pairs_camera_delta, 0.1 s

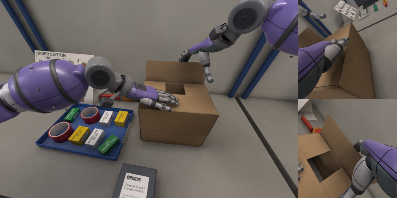R 171 -100 452, 0 77 64, -38 -59 71, 96, tips 16 -36 106, 21 130 107, 4 130 108, -13 131 104. L 6 54 430, 14 73 67, -95 28 -10, 31, tips 56 -104 75, 26 -144 96, 4 -155 100, -17 -145 98. Base. Head 2 40. Camera 506, 0 -77 -64

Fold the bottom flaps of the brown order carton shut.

R: position x=-7 y=+28 z=-10 rotation rx=+0.5 ry=+3.1 rz=+2.6 thumb thumb_x=+1 thumb_y=+0 thumb_z=+1 index index_x=+0 index_y=+0 index_z=+0 middle middle_x=+0 middle_y=+0 middle_z=+0 ring ring_x=+0 ring_y=+0 ring_z=+0 | L: position x=-2 y=+6 z=+4 rotation rx=-1.2 ry=-1.5 rz=+1.7 grip=-15 thumb thumb_x=+0 thumb_y=+0 thumb_z=+0 index index_x=+1 index_y=+1 index_z=+2 middle middle_x=-3 middle_y=+11 middle_z=+11 ring ring_x=+1 ring_y=+1 ring_z=+2
